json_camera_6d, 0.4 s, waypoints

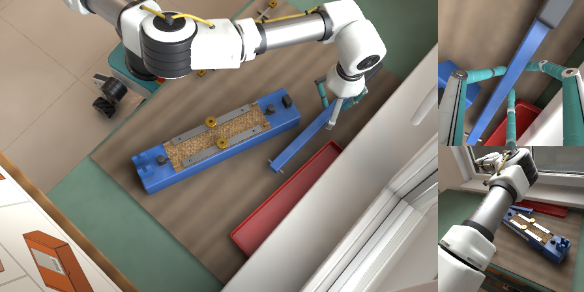R 283 -91 1191, 3 35 94, 70 67 -27, 42, tips 0 -16 200, 27 17 199, -31 18 198. Base. Camera 1136, -5 -36 -93
{"arm": {"position": [0.283, -0.091, 1.191], "rotation": [0.718, -0.659, 0.222, 0.695, 0.668, -0.267], "gripper": 0.042, "thumb": [0.000, -0.016, 0.200], "index": [0.027, 0.017, 0.199], "middle": [-0.031, 0.018, 0.198]}, "base": [0.000, 0.000, 0.000]}

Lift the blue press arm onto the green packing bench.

{"arm": {"position": [0.284, -0.086, 1.202], "rotation": [0.718, -0.661, 0.219, 0.696, 0.666, -0.270], "gripper": 0.027, "thumb": [0.000, -0.003, 0.196], "index": [0.023, 0.006, 0.197], "middle": [-0.031, 0.011, 0.198]}, "base": [0.000, 0.001, 0.000]}
